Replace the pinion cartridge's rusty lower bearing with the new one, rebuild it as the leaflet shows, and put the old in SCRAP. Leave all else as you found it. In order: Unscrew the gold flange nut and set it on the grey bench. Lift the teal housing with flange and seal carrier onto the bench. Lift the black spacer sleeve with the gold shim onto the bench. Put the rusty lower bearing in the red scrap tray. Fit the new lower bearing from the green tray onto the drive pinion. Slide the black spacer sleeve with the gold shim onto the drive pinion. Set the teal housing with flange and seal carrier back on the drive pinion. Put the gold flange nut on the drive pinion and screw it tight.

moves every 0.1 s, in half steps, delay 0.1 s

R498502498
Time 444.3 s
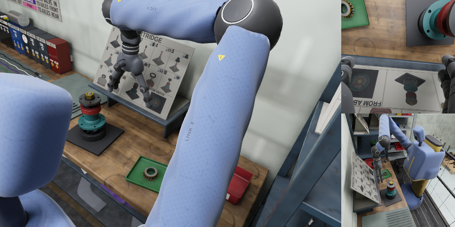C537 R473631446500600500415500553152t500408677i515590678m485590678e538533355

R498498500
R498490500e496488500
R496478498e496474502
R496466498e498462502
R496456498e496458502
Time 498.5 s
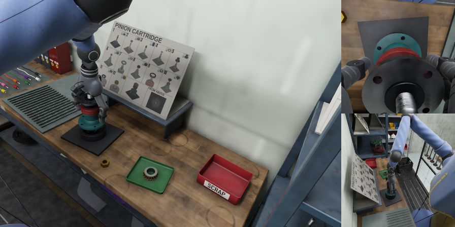C537 R434654443495600504417494555100t500438677i515560678m485560678e472520348

Ri500488500m500488500
Ri500488500m500488500
Rt500509500i500488500m500488500
Rt500511500i500488500m500488500
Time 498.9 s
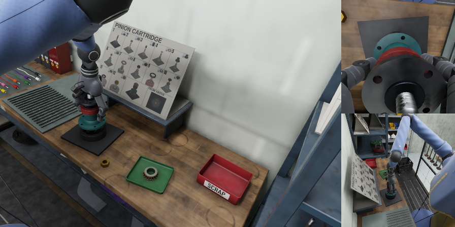C537 R434654443495600504417494555074t500450677i515547678m485547678e472520348

Rt500512500i500488500m500488500
Rt500512500i500494500m500499500
Rt500507498i500494499m500494499
Rt500516495i500487496m500487496
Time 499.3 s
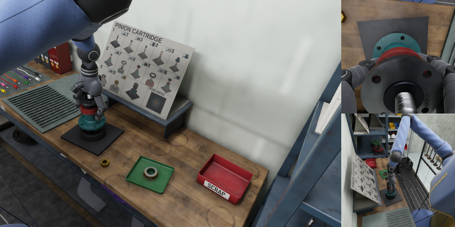C537 R434654444495600504417494555055t500461678i515538679m485539679e472520348

Rt500523492i500480494m500479494
Rm500481495
Rt500521494i500483496
Rt500520494
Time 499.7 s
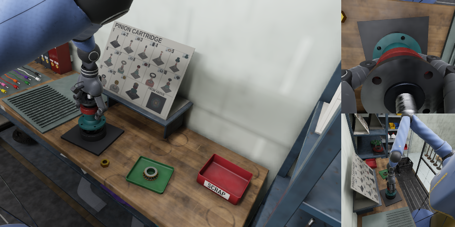C537 R434655443495600504417494555050t500463676i515535677m485536677e472521348

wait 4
R498494500
hold
hold
R498486500
R498474500
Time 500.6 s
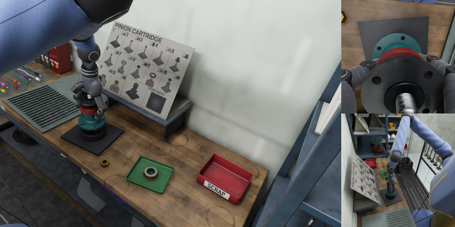C537 R434654443495600503417494555050t500463676i515536677m485536677e472520348

R498458502e487470483
R498442502e481460477
R498414500e477456473
R498408500e479456469
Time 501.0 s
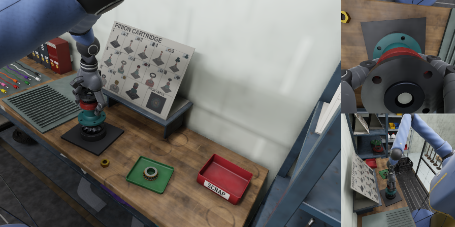C537 R434647443495600503417494555050t500463676i515536678m485536677e470516347

R500408502e475454471
R498418502e473458475
R498416504e471456473
R498416504e471458477
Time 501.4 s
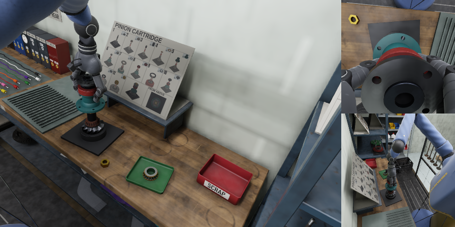C537 R435631443495600503417494555050t500463676i515536678m485536677e465508341

R498416502e471458477
R502418498e471460475
R525428485e478466461
R553440470e485476447
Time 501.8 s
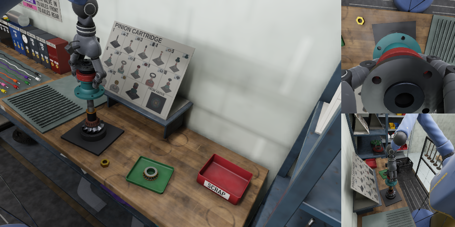C537 R435615443495600503417494555050t500463676i515536678m485536677e460500336

R574462455e495488440
R582478448e499496442
R582488450e501500446
R580492452e502502452
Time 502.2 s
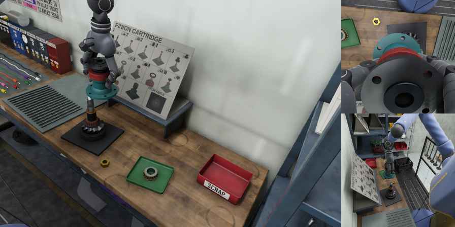C537 R451610433494600503417493555050t500463676i515536678m485536677e460498324

R578502452e504506456
R574514455e508512462
R562538461e517522475
R545562472e526532489
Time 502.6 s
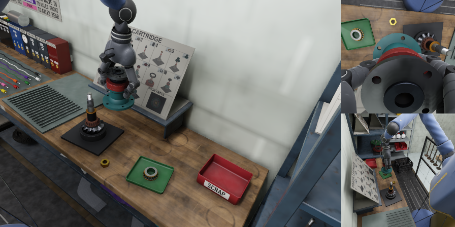C537 R468614423494600504417493555050t500463676i515535678m485536677e462500314

R523580485e532542501
R506586496e533544510
R496590500e531546517
R494588500e529546519
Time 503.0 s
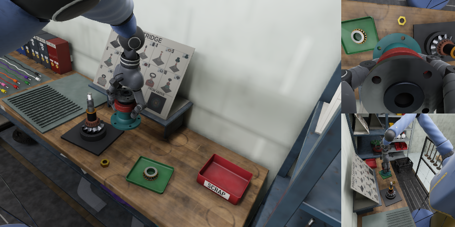C537 R474633420494600503417494555050t500463676i515535678m485536677e469509313

R494588500e531550519
R496586500e531552519
R496586500e529554519
R496584500e525552519
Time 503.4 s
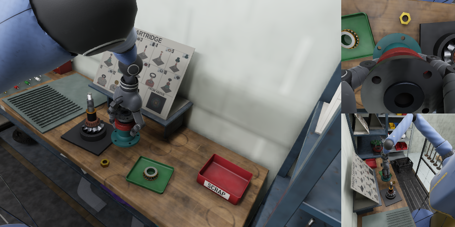C537 R473653420495600503417494555050t500463676i515535678m485536677e476520318

R496572500e521546517
R496560502e517538513
R496542500e512530507
R496528498e508522504
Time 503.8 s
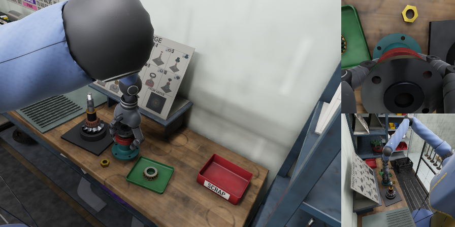C537 R473671420495600503417494555050t500463676i515535678m485536677e481531322

R498506500e502510504
hold
hold
hold
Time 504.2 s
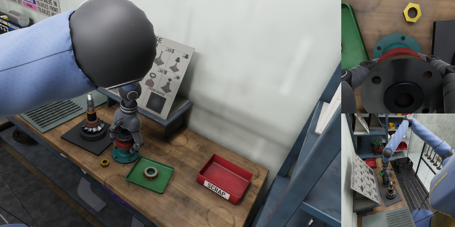C537 R473674420495600504417494555050t500463676i515535678m485536677e482534323

R496492502
R496502502t500516496i500488497m500487497
Rt500505499i500496499m500496499
Rt500499500i500501500m500501500
Rt500498500i500502500m500502500
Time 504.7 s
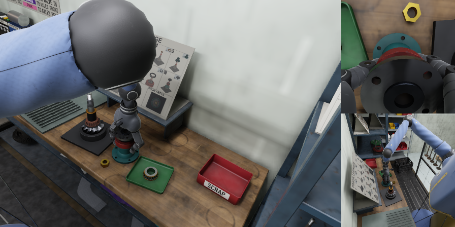C537 R473674420495600504417494555053t500461676i515536678m485537677e482534323

R498502500t500498500i500503500m500503500
Rt500497500i500504500m500504500
Rt500488500i500514500m500513500
Rt500478501i500524500m500524500
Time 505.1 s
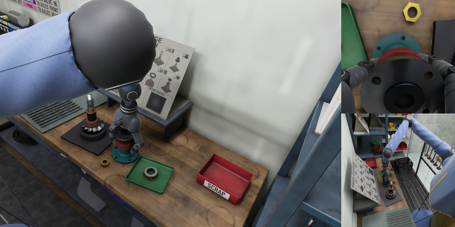C537 R473674420495600504417494555060t500458676i515540678m485540677e483535323

Ri500520500m500520500
Rt500489500i500510500m500510500
Rt500497500
hold
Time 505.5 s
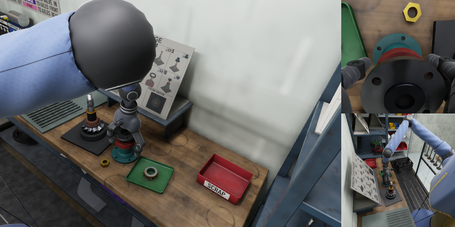C537 R473674420495600504417494555100t500438677i515561678m485561678e483535323

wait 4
R496502502
hold
hold
hold
R498470500e490474492
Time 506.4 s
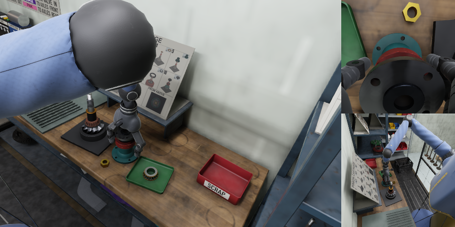C537 R473674420495600504417494555100t500438677i515561678m485561678e483535323

R498438500e479454485
R498408502e473440477
R496396502e469440475
R498384502e463432478
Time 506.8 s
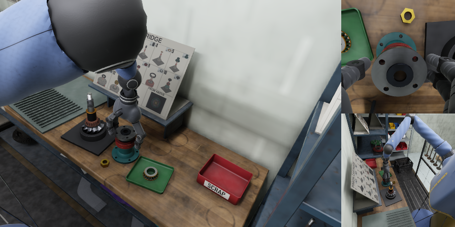C537 R473657420495600504417494555100t500438677i515561678m485561678e477523319

R498384502498500498500t500506500i500496500m500495500
R500382502t500514500i500488500m500487500
R496384504496500498500t500512500i500488500e455434488
R479394515496500498500i500488500m500488500e454434504
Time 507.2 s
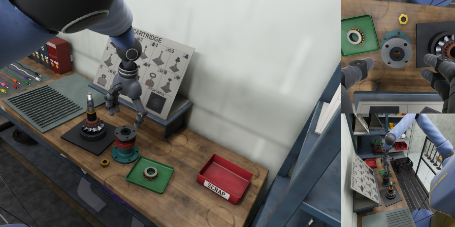C537 R473635420496600504417495555084t500447677i515554678m485553678e471513315

R453410528496500498500t500507500i500488500m500488500e459442520
R428442543496500498500t500500499i500499500m500499500e470460537
R409474556498500498500t500507499i500495500m500496500e479474555
R397494563498500498500t500503500m500497500
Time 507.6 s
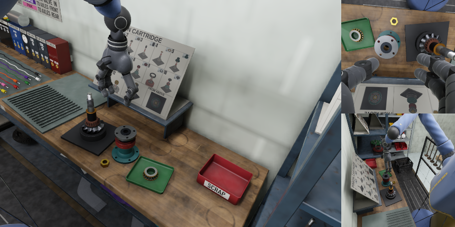C537 R462619427498600501417498555069t500453676i515544678m485543678e463501318

R397500563498500498500t500505500i500495500m500495500
R403504559t500501500i500499500m500499500
R412508552500500500500t500511499i500492499m500492499e485494563
R434518539500500500500t500503500i500498500m500499500
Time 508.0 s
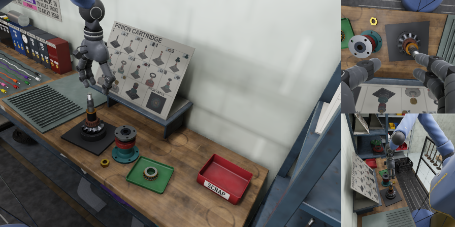C537 R442619439500600500417500555060t500458676i515540678m485540678e459498334

R457526524t500507499i500493499m500493499
R478520511t500497501i500502501m500502501
hold
hold
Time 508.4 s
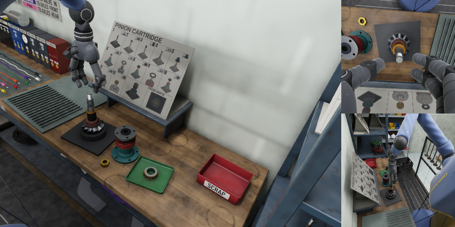C537 R434623443500600500417500556051t500462676i515536678m485536678e458499342

Ri500501500m500502500
hold
hold
hold
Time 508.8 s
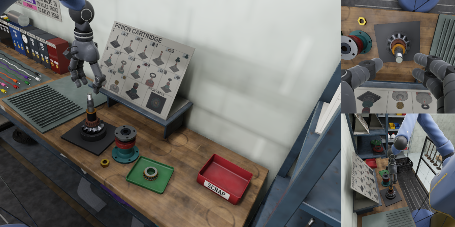C537 R434623443500600500417500556056t500460677i515538678m485539678e458499342

R498502502
hold
R496502502
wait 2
R498532502
R500562502
R500586502e527542525
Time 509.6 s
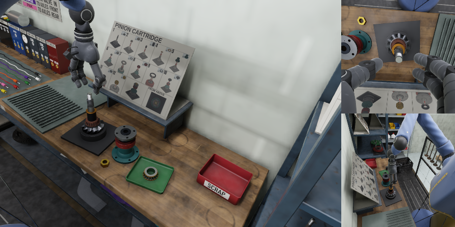C537 R434625443500600500417500556056t500460677i515538678m485539678e459501343

R500590502e525544527
R496592500e527550529
R496590500e527552527
R496578500
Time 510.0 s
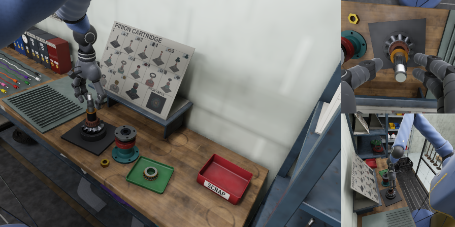C537 R435643444499600500417500556056t500460677i515538678m485539678e465511350

R496560500
R496534500
hold
hold
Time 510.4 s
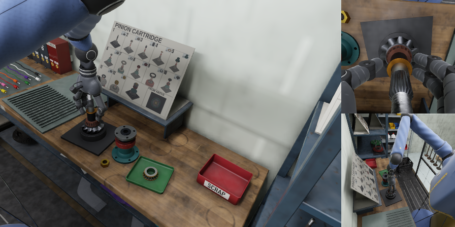C537 R434656443499600500417500556056t500460677i515538678m485539678e469519354

Rt500505500i500495500m500495500
Rt500512500i500487500m500488500
Rt500512500m500488500
Rt500513500i500487500m500487500
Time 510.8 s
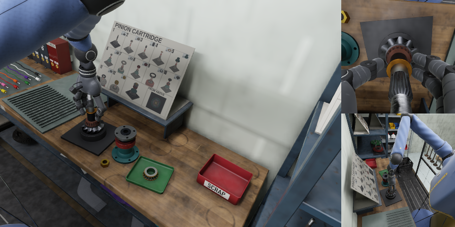C537 R434656443500600500417500556046t500465677i515533678m485534678e469519354

Rt500503499i500497499m500498499
Rt500507498i500495498m500495498
R498502500t500512495i500491496m500492497
Rt500514495i500489496m500490497
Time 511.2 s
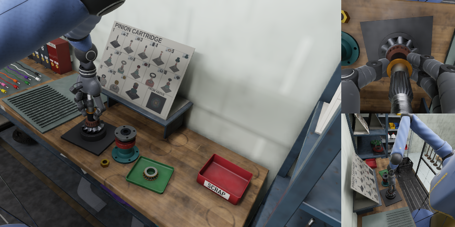C537 R434656443500600500417500556028t500474676i515524678m485525677e469519354

hold
Rt500513496i500489497m500489497
hold
Rm500490497
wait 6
R498490500
R498478500
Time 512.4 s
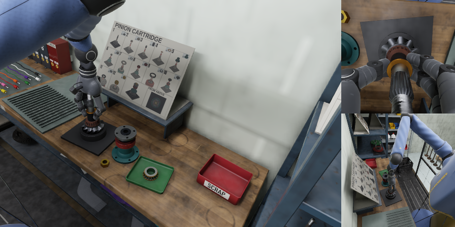C537 R434656443500600500417500556027t500475676i515524678m485525677e469519354

R498464500
R498452500e483466483
R498440502e479456479
R498430502e477454475
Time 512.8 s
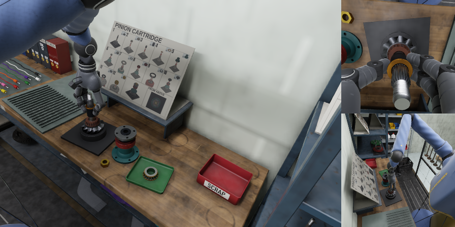C537 R435649443500600500417500555027t500475676i515524678m485525677e467514351

R498426502e477458473
R498424502e475458473
R496424502e473458473
R494426502500498500500e473458475
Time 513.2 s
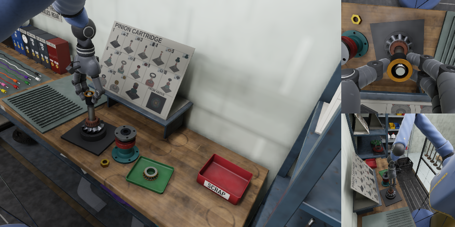C537 R435634443500600500417500555027t500475676i515524678m485525677e462505346

R478430507500492500500e469460485
R457434512500484500500e466460498
R429456519500462500500e461464520
R409478524500440500500e460468536
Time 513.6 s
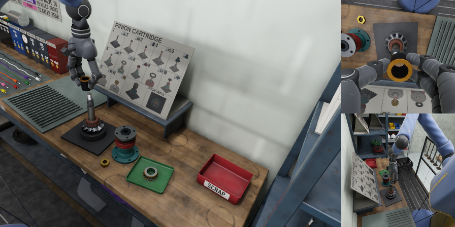C537 R431619444500600501414500551027t500475676i515524678m485525677e456497343

R399498529500430500500e460474548
R399510527500428500500e464482552
R409534522500428500500e475496555
R427560519500428502500e485510559
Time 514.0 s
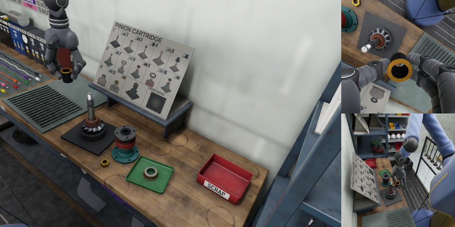C537 R411617449501600500400501506027t500475676i515524678m485525677e447491352

R453584512500428502500e499524558
R474598507500428502500e509532554
R490604502502428502500e512538549
R496604500502430500500e512540547
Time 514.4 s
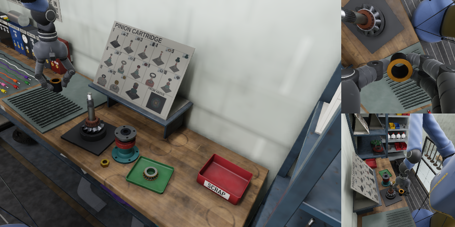C537 R400635452500600499414500448027t500475676i515524678m485525677e446497369

R498604498502436500500e514544547
R496602500500448500500e514548549
R498602500500470500500e516554549
R498602500e520560547
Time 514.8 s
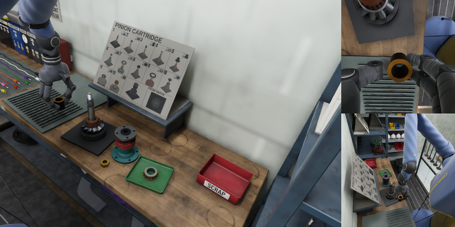C537 R400654452500600499441499419027t500475676i515524678m485525677e448504378

R498592500e520558541
R498578500e516550533
R498558500
R498542498
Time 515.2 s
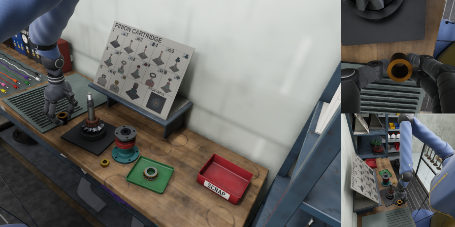C537 R400674452499600499445499417027t500475676i515524678m485525677e451517388

R498522498
hold
hold
hold
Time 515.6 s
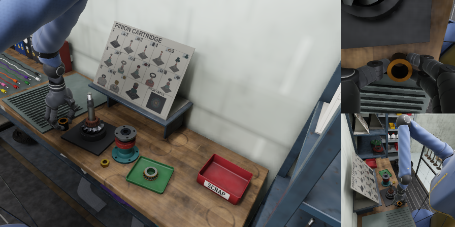C537 R400680452500600500444500417027t500475676i515524678m485525677e452521390

Rt500510496i500491497m500493498
Rt500503499i500497499m500497499
Rt500499500i500501500m500501500
Rt500498500i500502500m500502500
Rt500497500i500503500m500503500
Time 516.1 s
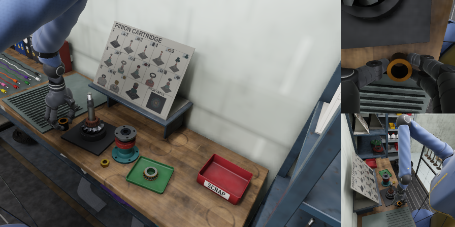C537 R400680452500600500444500417031t500473676i515526678m485526678e452521390

Rt500496500i500504500m500504500
Rt500488500i500512500m500512500
Rm500510500
hold
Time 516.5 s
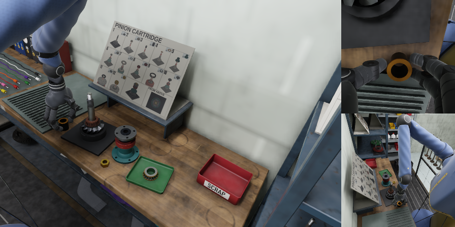C537 R400679452500600500444500417046t500465677i515533678m485534678e452521390

hold
hold
hold
R498468500t500496500i500505500m500505500
R498432502t500493500i500507500m500508500
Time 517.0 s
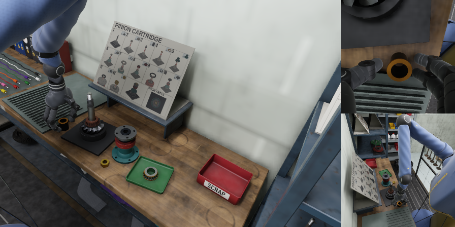C537 R400677452500600500444500417057t500459676i515539678m485539678e452519389

R498400502502504502500e487428441
R498384500502510504500i500504500e490424422
R498374500504522510500e505436402
R500374500507534514500e523452385
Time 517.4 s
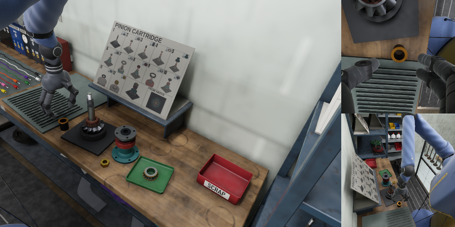C537 R400654452497600502438500422069t500454676i515545678m485545678e450505374

R504374498509540516500e526462379
R510376496511542518500e526470375
R532388491511540516500e530482366
R561404485513540515500e536496360
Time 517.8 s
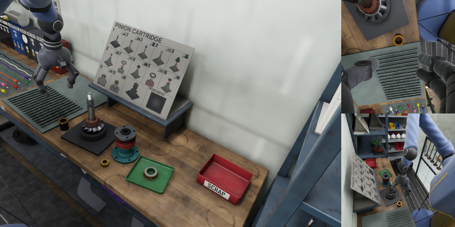C537 R402630451489599511420498440070t500453676i515545678m485546678e454499355

R593440478513540513500e546520360
R613476475515540511500e550538370
R619512472510528508500e545548396
R609536475504514504500e537544430
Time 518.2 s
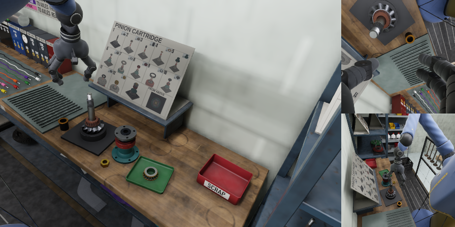C537 R422619447485596525407494464070t500453676i515545678m485546678e463502327

R567576487502506500500e535550478
R526610497500502498500e539558512
R502624500e538562532
R498616500e535560530
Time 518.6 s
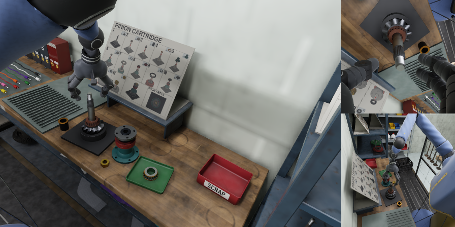C537 R435636444484595526406493468070t500453676i515545678m485546678e471513321

R496592498e527550523
R494568498e521538515
R496536500
hold
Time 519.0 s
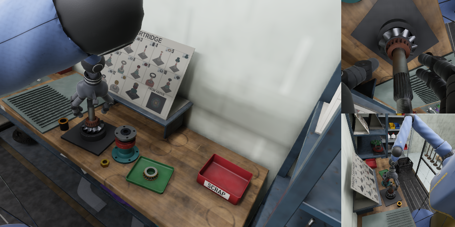C537 R435654444485595526406493468070t500453676i515545678m485546678e477524327

hold
hold
R498520502
R498540502
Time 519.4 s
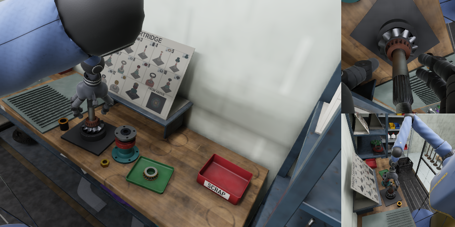C537 R435655444485595526406494468070t500453676i515545678m485546678e478526328

R498548500
R498540500
R496522500
R496508500
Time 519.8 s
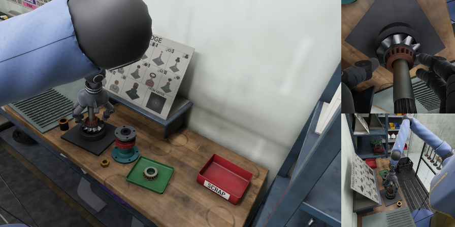C537 R435663444485595526406494468070t500453676i515545678m485546678e480531330

hold
Rt500504500i500496500m500496500
Rt500512500i500488500m500488500
Rt500512500i500488500
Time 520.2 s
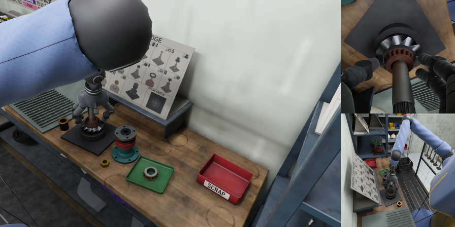C537 R435663444485595526406494468066t500455676i515544678m485544678e481531330

Rt500512500i500488500m500488500
Rt500512500i500501500m500489500
Rt500499500m500493501
Rt500513496i500488497m500491498
